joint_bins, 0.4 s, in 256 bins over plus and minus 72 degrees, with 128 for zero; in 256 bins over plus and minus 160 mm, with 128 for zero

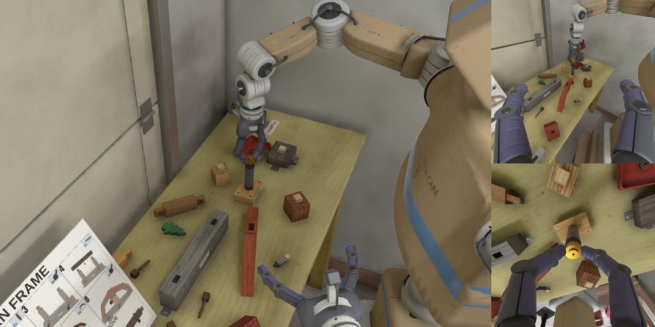R joints 96 40 -116 78 -69 9 -98, 442 -370 144, 0 0 -100, -69 -73 0, 17, tips 0 -17 146, 0 17 146. L joints 2 63 12 135 -48 26 169, 312 178 388, 25 -94 -22, -95 -28 12, 126, tips 0 75 146, 0 -74 147. Torso joints 589. Base. Camera 385 702 1035, 5 -76 -65, -100 -9 3

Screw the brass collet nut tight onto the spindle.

128 128 128 128 128 127 126 3 128 128 128 128 128 128 128 128 128 128 128 128 128 255 128 128 128 128 128 128 128 128 128 128
